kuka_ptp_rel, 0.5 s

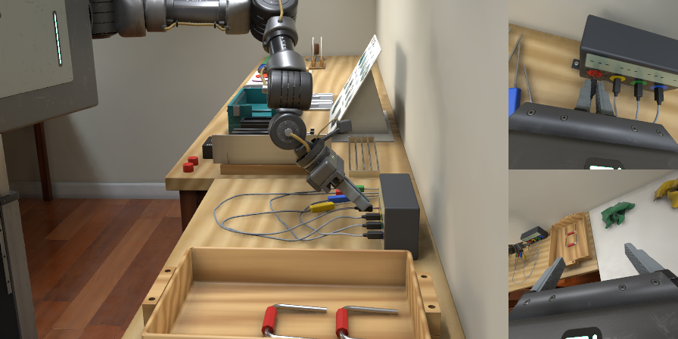R joints 37 102 -32 128 -33 3 -66, 477 -433 324, 72 39 -58, 35 -92 -18, 110. L joints 89 36 -124 98 -48 -50 -12, 638 343 49, 66 26 -71, 36 -93 0, 11. Torso joints 791. Camera 1069 -875 513, -46 84 -29, 88 47 -4

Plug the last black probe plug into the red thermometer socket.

R: PTP_REL {A1 -0.42, A2 -1.05, A3 1.32, A4 -0.30, A5 -1.40, A6 -0.28, A7 0.09}
L: PTP_REL {A1 -0.20, A2 -0.39, A3 -0.16, A4 -5.67, A5 4.26, A6 3.91, A7 -5.43}
L: GRIP(0.0)
